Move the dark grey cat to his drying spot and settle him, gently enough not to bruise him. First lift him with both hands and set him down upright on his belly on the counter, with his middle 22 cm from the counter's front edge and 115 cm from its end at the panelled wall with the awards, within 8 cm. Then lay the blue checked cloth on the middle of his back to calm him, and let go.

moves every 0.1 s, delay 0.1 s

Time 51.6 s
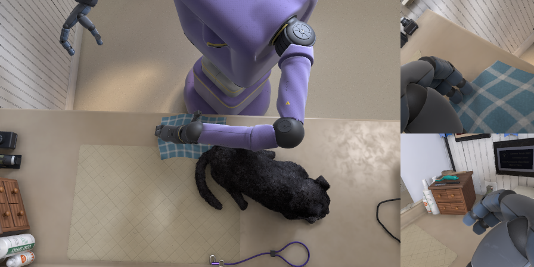C577 R416716365529561426407500463070t517497605i526583606m507583606e412733468 L474794314498600500599502486062t516500605i526422607m507422607e565721301

Lt501494500i500505500m500505500
L502503501500500501500t501494500i500505500m500505500
Lt501494500i500505500m500505500
Lt500493501i500505500m500505500
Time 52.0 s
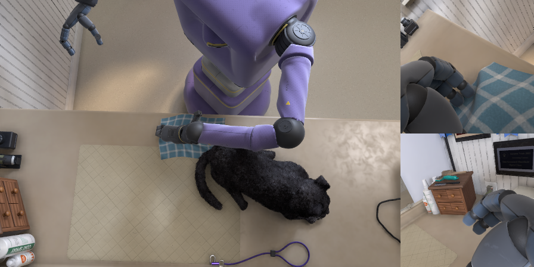C577 R416716365529561426407500463070t517497605i526583606m507583606e412733468 L474794314497600500599503486054t516496605i526428607m507428607e565721301

Li500505500m500505500
Li500505500m500505500
Li500505500m500505500
L502503501501500501500t501495500i500505500m500505500
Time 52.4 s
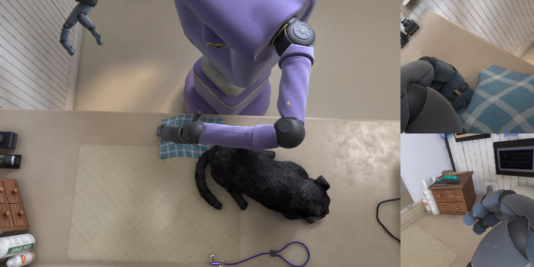C577 R416716365529561426407500463070t517497605i526583606m507583606e412733468 L474794314498600500599502486047t516495606i526433607m507433607e565721301

Lt501500500i500505500m500505500
Li500505500m500505500
Li500505500m500505500
L502503501500501501500i500505500m500505500
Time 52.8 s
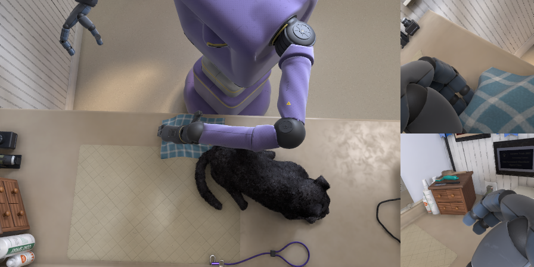C577 R416716365529561426407500463070t517497605i526583606m507583606e412733468 L474794314497600500599503486041t516495606i526439607m507439607e565721301

Li500505500m500505500
Li500505500m500505500
L502503501501500501500i500505500m500505500
Li500505500m500505500
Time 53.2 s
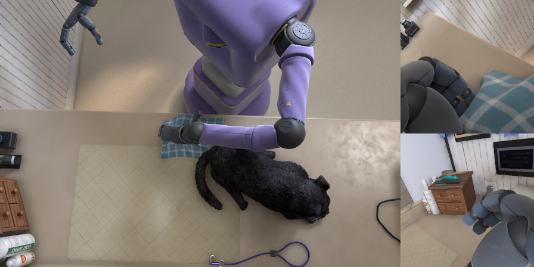C577 R416716365529561426407500463070t517497605i526583606m507583606e412733468 L474794314497600500599503485035t516496606i526445607m507445607e565721301

L503503501500500501500i500505500m500505500
Li500505500m500505500
Li500505500m500505500
Li500505500m500505500
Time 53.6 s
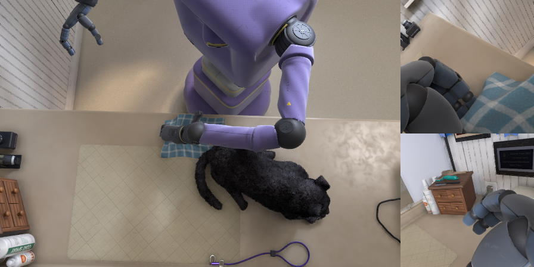C577 R416716365529561426407500463070t517497605i526583606m507583606e412733468 L474794314496600500599504485029t516496606i526451607m507451607e566721301

Li500505500m500505500
L502503501501500501500i500505500m500505500
Lt501488500i500504498m500502499
Lt502473496i500512492m500506496
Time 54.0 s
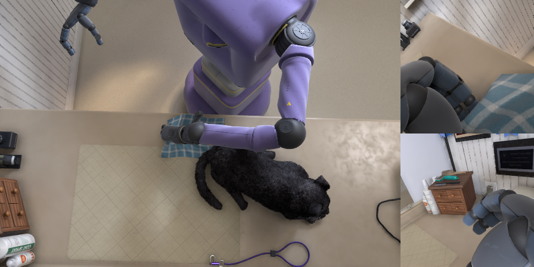C577 R416716365529561426407500463070t517497605i526583606m507583606e412733468 L474794314495600501599505485023t516496606i526457607m507457607e566722301

Lt504459490i500520486m500511493
L502504501500500501500t504459486i500522485m500513494
L501502501t504470488i500516489m500507497
Lt504470488
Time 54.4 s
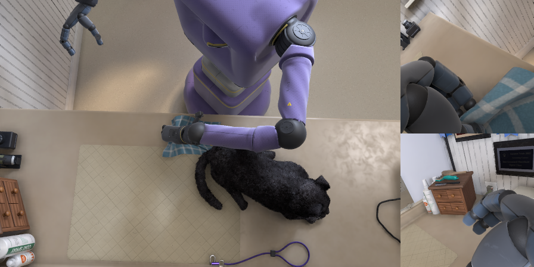C577 R417716365529561426407500463070t517497605i526583606m507583606e412733468 L475795314495600501599505485000t516477604i526466602m507466602e566722301

Lt504469487i500515489
hold
Lt504468486m500507496
Li500516488
hold
L501496501
L501487501500500501500
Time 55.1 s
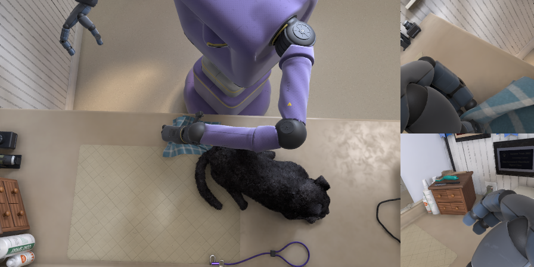C577 R416716365529561426407500463070t517497605i526583606m507583606e412733468 L474794314495600501599505485000t516476604i526465603m507465603e566722301

L500475501499501502500
L501466502498501502500
L501458502498501503500e509483502
Re500499500 L501452501498502503500e510482503
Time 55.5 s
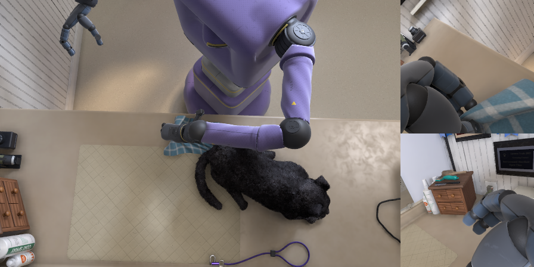C577 R417716365529561426407500463070t517497605i526583606m507583606e412733468 L475786314493600499599507484000t516476604i526466603m507465603e569718301

L501449501498503504500e512483503
L502449501497502504500
L501445501497502504500t504467486
L503445501497503504500
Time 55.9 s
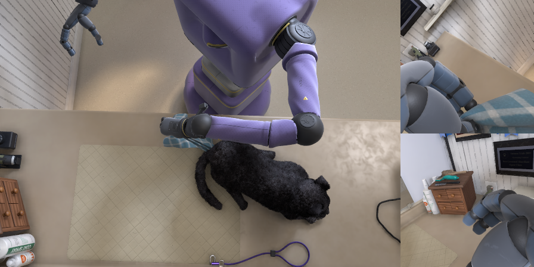C577 R417716365529561426407500463070t517497605i526583606m507583606e412732468 L476766313488599496598511481000t516477605i526466603m507466603e575711302

L506448499497503505500t504467485e513487504
L509449497496503505500
L513451495496504505500
L515453493496504505500
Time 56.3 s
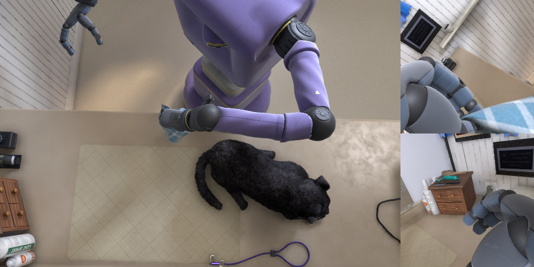C577 R416716365529561426407500463070t517497605i526583606m507583606e412732468 L478743313481598492596517476000t516476605i526465604m507465604e581705304

L519455490495504506500
L522457489495504506500e519497504
L527460487495504506500e521499504
L531464485495504506500e522504503
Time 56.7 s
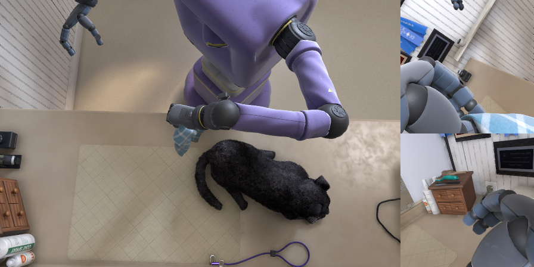C577 R416716365529561426407500463070t517497605i526583606m507583606e412732468 L486723308472595487592523469000t517476605i526465604m507465604e590704305

L534469483495504507500e524508503
L537473481495505507500e524511503
L540478480496504506500e524512504
L541482479496504505500e523512505
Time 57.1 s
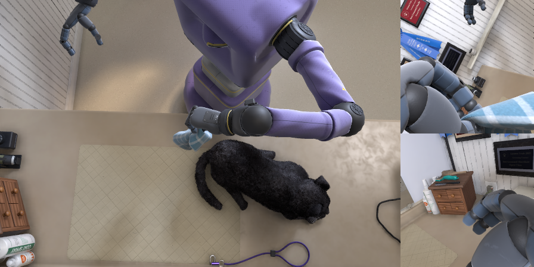C577 R417716365529561426407500463070t517497605i526583606m507583606e412732468 L500709300461590482587530461000t517476605i526465604m507465604e602707307

L542485478496504505500
L543488478496504505500
L544492478496503505500
L543495478496503505500
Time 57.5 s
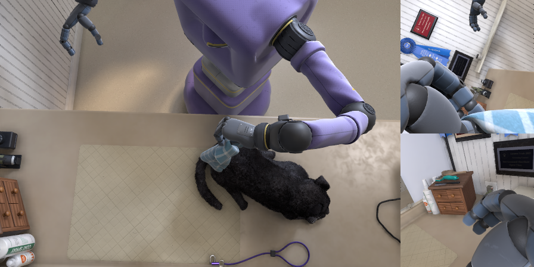C577 R416716365529561426407500463070t517497605i526583606m507583606e412732468 L519703290453586479582534454000t517476605i526465604m507465604e612714310

L544497478496503504500
L544498479497503504500
L544500479497502504500
L543502478497502503500
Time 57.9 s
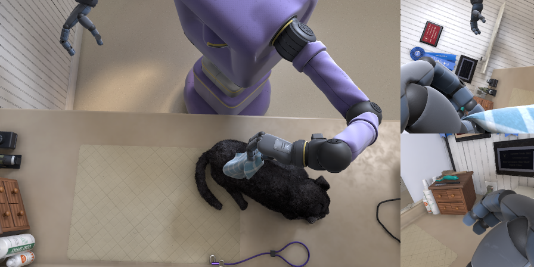C577 R417716365529561426407500463070t517497605i526583606m507583606e412732468 L538702280446581477577537448000t517476605i526465603m507465604e620720313

L543503479497503503500
L543505479498502503500
L540506482498502503500
L534507485498502502500
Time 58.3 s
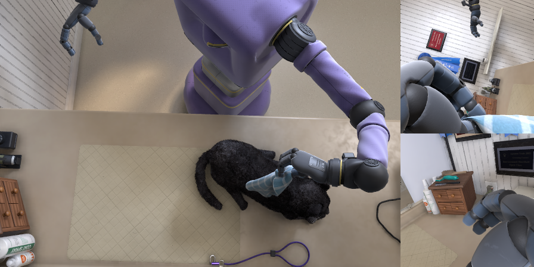C577 R417716365529561426407500463070t517497605i526583606m507583606e412732468 L557704270440576476573539444000t517476605i526465603m507465604e624724315

L526506489498501501500
L519504492
L511502496499500500500
L504500500
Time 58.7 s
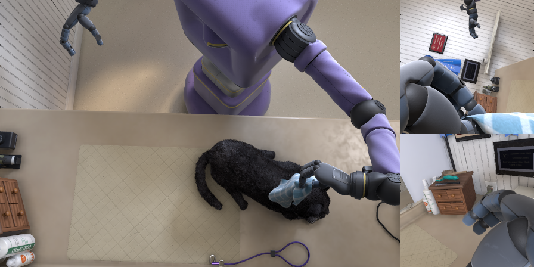C577 R417716365529561426407500463070t517497605i526583606m507583606e412732468 L569707264438574475571540442000t517476605i526465603m507465604e625725316

L501498502500500500500
L500498502
hold
hold
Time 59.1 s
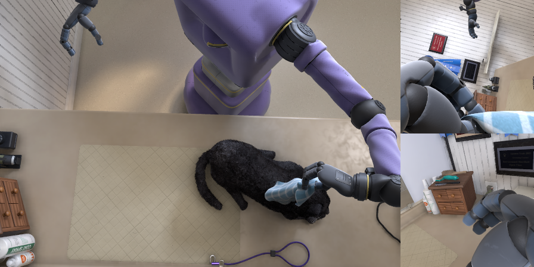C577 R417716365529561426407500463070t517497605i526583606m507583606e412732468 L570708264438574475571540442000t517476605i526465603m507465604e625725316

hold
L499498503
hold
hold
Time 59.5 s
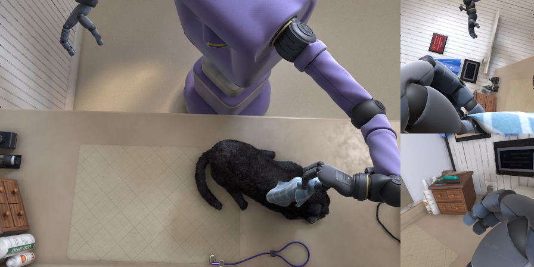C577 R417716365529561426407500463070t517497605i526583606m507583606e412732468 L570708264438574475571540442000t517476605i526465603m507465604e625725316

hold
hold
hold
hold
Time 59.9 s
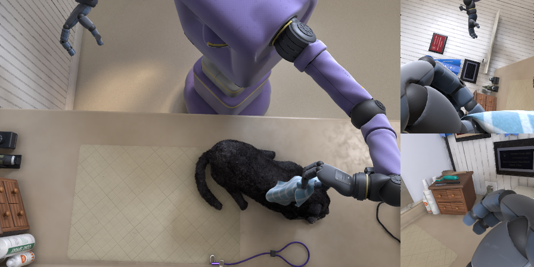C577 R417716365529561426407500463070t517497605i526583606m507583606e412732468 L570708264438574475571540442000t517476605i526465603m507465604e625725316

hold
hold
L501498502
L506498505500503499500
L512499509499506498500
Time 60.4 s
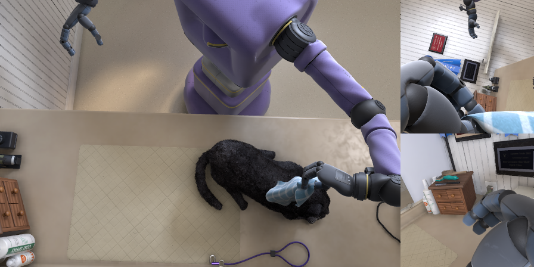C577 R417716365529561426407500463070t517497605i526583606m507583606e412732468 L570708264438574475571539441000t517476605i526465603m507465604e625725316

L517502512498508496500
L519506514498509495500
L510513513499510495500
L498520512499509495500
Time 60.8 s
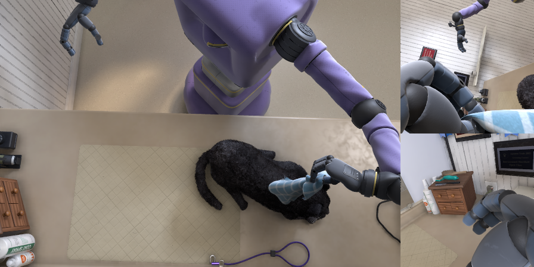C577 R417716365529561426407500463070t517497605i526583606m507583606e412732468 L577710269439577481565534432000t517476605i526465603m507465604e626725316

L488521510499507495500
L483519509499506496500
L481518508499505497500
L480517508500505497500
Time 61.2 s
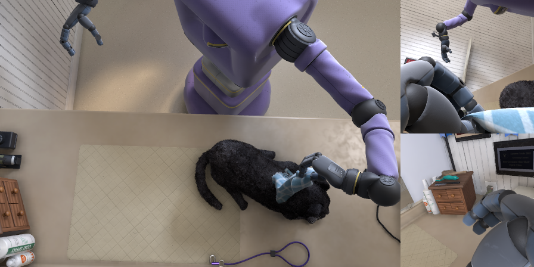C577 R417716365529561426407500463070t517497605i526583606m507583606e412732468 L572720273443581486559529425000t517476605i526465604m507465604e627727317

L479516508500504497500
L478515508499504498500
L479515508499504498500
L478515508499503498500
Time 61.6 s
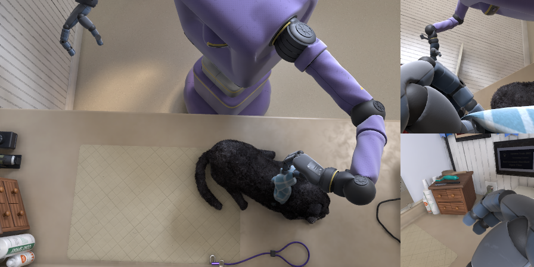C577 R417716365529561426407500463070t517497605i526583606m507583606e412732468 L564727275445583489556526422000t517476605i526465604m507465604e627728317

L478514507500503498500
L478514507500503498500
L479515508499503498500
L479515509499503498500
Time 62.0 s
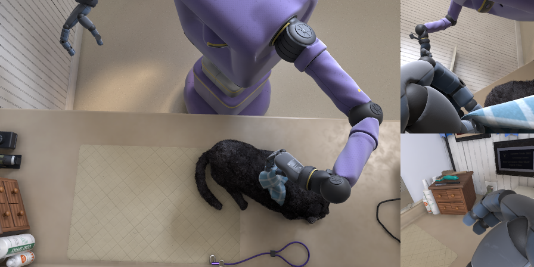C577 R417716365529561426407500463070t517497605i526583606m507583606e412732468 L553735278448585491553524419000t517476605i526465604m507465604e625728315

L479515508
L479515508500502499500
L480517509500502499500
L481517509499502499500
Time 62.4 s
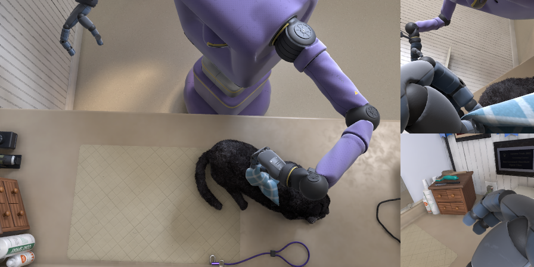C577 R417716365529561426407500463070t517497605i526583606m507583606e412732468 L543742281450586493551522417000t517476605i526465604m507465604e622728313

L486514507
L490511506500500500500
L495506504
hold
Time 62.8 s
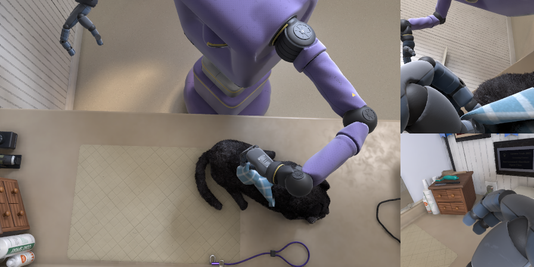C577 R417716365529561426407500463070t517497605i526583606m507583606e412732468 L537749283451587493550521416000t517476605i526465604m507465604e621728312

hold
hold
hold
hold
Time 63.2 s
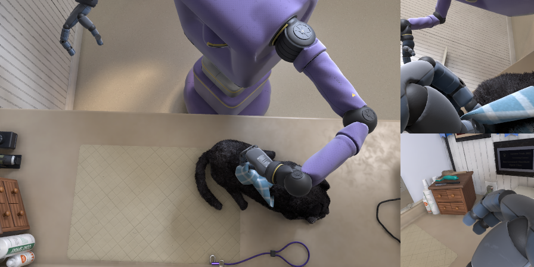C577 R417716365529561426407500463070t517497605i526583606m507583606e412732468 L537749283451587493550521416000t517476605i526465604m507465604e621728312

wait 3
Lt504470487i500513490m500504497
Lt502486496i500494500m500487503
Lt500510501i500469504m500469505
Lt500522501i500465503m500460503
Lt499527501i500470501m500467500
Lt500517500i500482498m500483498
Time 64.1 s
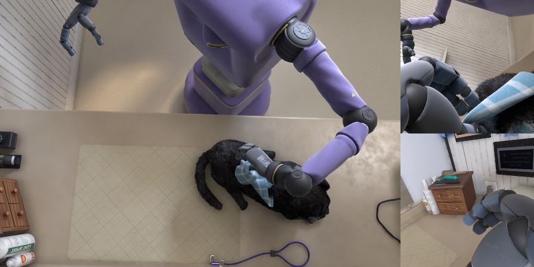C577 R417716365529561426407500463070t517497605i526583606m507583606e412732468 L537749283451587493550521416036t517486606i526435608m507435608e621728312

L501498501t500506500i500493499m500493499
Lt500501500
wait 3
L500498502
hold
hold
L500497501
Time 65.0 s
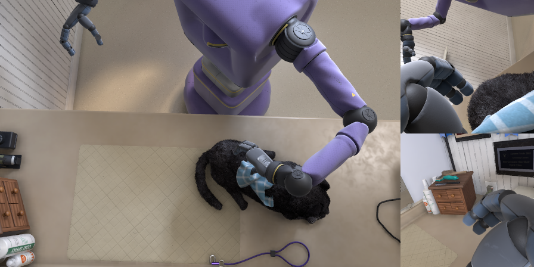C577 R417716365529561426407500463070t517497605i526583606m507583606e412732468 L537749283451587493550521416057t517496606i526424606m507424606e621728312

L500496501
L500494502
L501492502
L501490502499500500500
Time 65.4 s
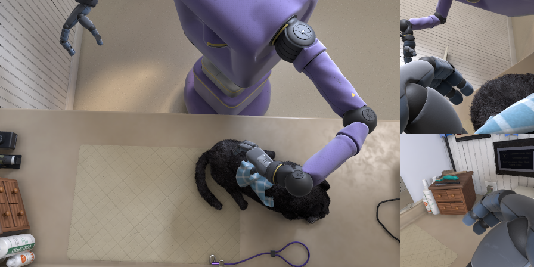C577 R417716365529561426407500463070t517497605i526583606m507583606e412732468 L537747283451587493550521416057t517496606i526424606m507424606e620728312

L501487503498500501500
L501483506496500502500
L503479511494500503500
L505475517493500503500
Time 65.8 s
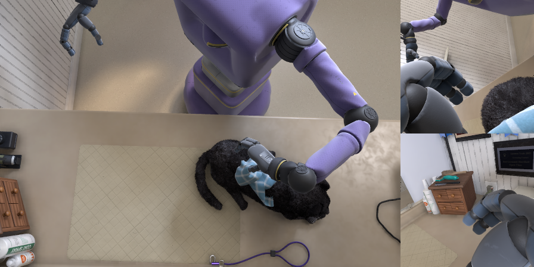C577 R417716365529561426407500463070t517497605i526583606m507583606e412732468 L537741285449585489549519415057t517496606i526424606m507424606e621728312

L507470524492500503500
L508467531492500504500
L510467537492500504500
L511469540492500504500
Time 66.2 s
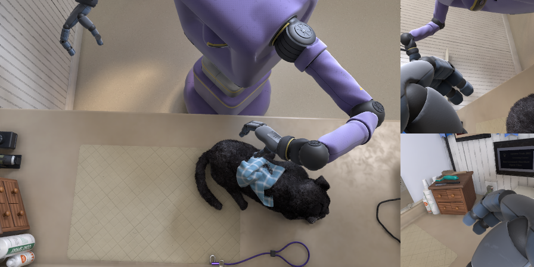C577 R417716365529561426407500463070t517497605i526583606m507583606e412732468 L540729296445581479549511413057t517496606i526424606m507424606e626728316

L510473539493500503500
L508479532495501502500
L506485524497501502500
L504490516498500502500
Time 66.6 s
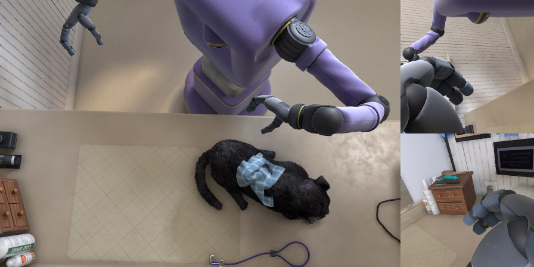C577 R417716365529561426407500463070t517497605i526583606m507583606e412732468 L544718310441576471548504413057t517496606i526424606m507424606e631729320

hold
L501498502
L501499501
hold
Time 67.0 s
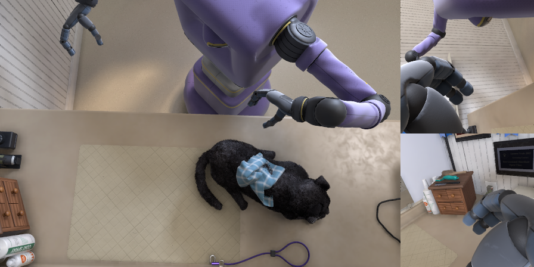C577 R417716365529561426407500463070t517497605i526583606m507583606e412732468 L545716313440575470549504413057t517496606i526424606m507424606e632729321

hold
hold
hold
hold
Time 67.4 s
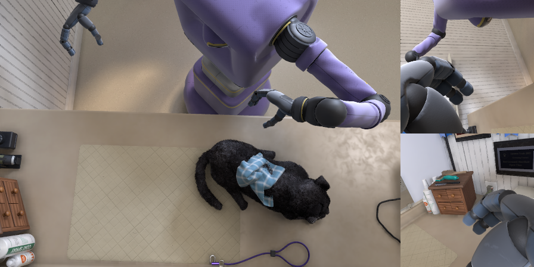C577 R417716365529561426407500463070t517497605i526583606m507583606e412732468 L545717313440575470548504413057t517496606i526424606m507424606e632729321

hold
hold
hold
hold
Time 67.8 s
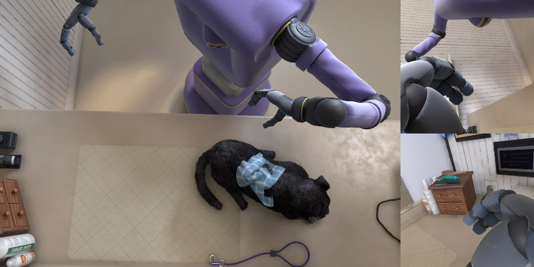C577 R417716365529561426407500463070t517497605i526583606m507583606e412732468 L545717313440575470548504413057t517496606i526424606m507424606e632729321

done
